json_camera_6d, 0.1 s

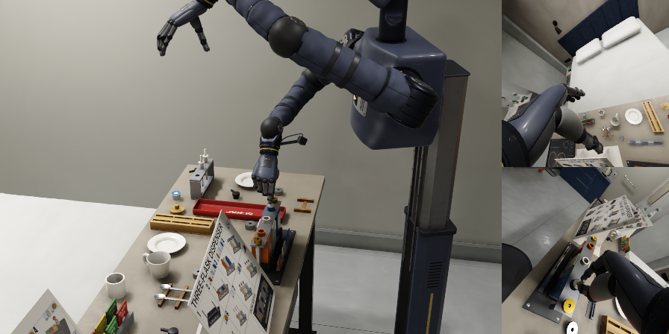R 62 99 2080, 2 90 43, -22 42 -88, 0, tips 15 37 124, 16 57 125, 7 45 63, -10 43 55, -22 41 51. L -180 -321 1787, 2 89 45, 99 -8 11, 96, tips 15 12 123, 21 -106 124, 4 -106 125, -13 -107 122, -28 -104 102. Base. Camera 1183, -2 -89 -45
{"right": {"position": [0.062, 0.099, 2.080], "rotation": [0.975, 0.075, -0.209, -0.221, 0.423, -0.879], "gripper": 0.000, "thumb": [0.015, 0.037, 0.124], "index": [0.016, 0.057, 0.125], "middle": [0.007, 0.045, 0.063], "ring": [-0.010, 0.043, 0.055], "little": [-0.022, 0.041, 0.051]}, "left": {"position": [-0.180, -0.321, 1.787], "rotation": [-0.128, -0.440, 0.889, 0.992, -0.075, 0.106], "gripper": 0.096, "thumb": [0.015, 0.012, 0.123], "index": [0.021, -0.106, 0.124], "middle": [0.004, -0.106, 0.125], "ring": [-0.013, -0.107, 0.122], "little": [-0.028, -0.104, 0.102]}, "base": [0.000, 0.000, 0.000]}

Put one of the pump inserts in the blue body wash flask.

{"right": {"position": [0.061, 0.099, 2.079], "rotation": [0.975, 0.075, -0.209, -0.221, 0.423, -0.879], "gripper": 0.003, "thumb": [0.015, 0.034, 0.124], "index": [0.016, 0.060, 0.125], "middle": [0.007, 0.044, 0.063], "ring": [-0.010, 0.043, 0.056], "little": [-0.021, 0.041, 0.052]}, "left": {"position": [-0.180, -0.321, 1.787], "rotation": [-0.128, -0.440, 0.889, 0.992, -0.075, 0.106], "gripper": 0.096, "thumb": [0.015, 0.012, 0.123], "index": [0.021, -0.106, 0.124], "middle": [0.004, -0.106, 0.125], "ring": [-0.013, -0.107, 0.122], "little": [-0.028, -0.104, 0.102]}, "base": [0.000, 0.000, 0.000]}
